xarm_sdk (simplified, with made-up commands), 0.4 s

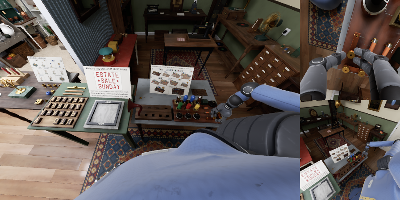R 283 -700 71, -1 0 -100, 99 -16 -1, 21, tips 0 -23 176, 15 20 178, -15 20 178. Base. Head -20 54. Camera 119 -35 876, 55 -19 -81, -34 -94 -1
arm.set_servo_cartesian([282.8, -700.5, 70.7, -179.7, 0.2, 80.5])
arm.set_gripper_position(115)
arm.move_thumb(0.0, -23.1, 176.2)
arm.move_index(15.2, 20.1, 177.5)
arm.move_middle(-15.2, 19.7, 178.4)
base.move(0.0, 0.0, 0.0)
head.move(-20.1, 54.4)

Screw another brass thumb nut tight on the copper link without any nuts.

arm.set_servo_cartesian([284.1, -702.0, 71.3, -179.9, 0.1, 124.8])
arm.set_gripper_position(124)
arm.move_thumb(0.0, -23.1, 175.8)
arm.move_index(15.2, 21.4, 177.6)
arm.move_middle(-15.2, 21.7, 178.4)
